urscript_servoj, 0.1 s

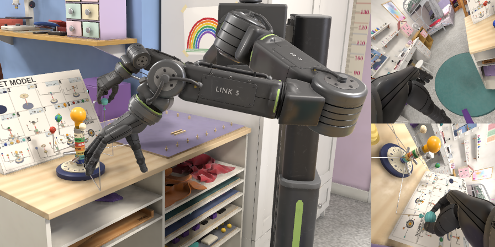R joints 30 44 -35 117 29 -73 -8, 537 -212 182, 33 -36 -87, 72 69 -1, 11, tips 12 23 104, 13 55 105, 5 37 53, -9 36 47, -18 35 43. L joints 115 134 -113 134 66 -62 14, 287 471 216, 0 0 -100, -99 -17 0, 81, tips 13 10 103, 18 -89 104, 3 -90 105, -11 -90 102, -24 -88 86. Torso joints 809. Base. Camera 57 1223 525, 13 -95 -27, -99 -14 2
servoj([0.5161, 0.7597, -0.6029, 2.0484, 0.5119, -1.2744, -0.1387]) # right
rq_move(220) # right
set_thumb([0.012, 0.023, 0.104]) # right
set_index([0.013, 0.055, 0.105]) # right
set_middle([0.005, 0.037, 0.053]) # right
set_ring([-0.009, 0.036, 0.047]) # right
set_little([-0.018, 0.035, 0.043]) # right
servoj([2.0007, 2.3430, -1.9683, 2.3433, 1.1561, -1.0851, 0.2376]) # left
rq_move(0) # left
set_thumb([0.013, 0.010, 0.103]) # left
set_index([0.018, -0.089, 0.104]) # left
set_middle([0.003, -0.090, 0.105]) # left
set_ring([-0.011, -0.090, 0.102]) # left
set_little([-0.024, -0.088, 0.086]) # left
set_torso([0.809])
set_base([0.000, 0.000, 0.0000])

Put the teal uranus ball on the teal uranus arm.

servoj([0.5239, 0.7631, -0.6154, 2.0512, 0.5140, -1.2787, -0.1290]) # right
rq_move(255) # right
set_thumb([0.013, 0.036, 0.100]) # right
set_index([0.015, 0.041, 0.101]) # right
set_ring([-0.009, 0.037, 0.047]) # right
servoj([2.0007, 2.3433, -1.9694, 2.3430, 1.1553, -1.0842, 0.2375]) # left
set_base([0.000, 0.000, 0.0002])
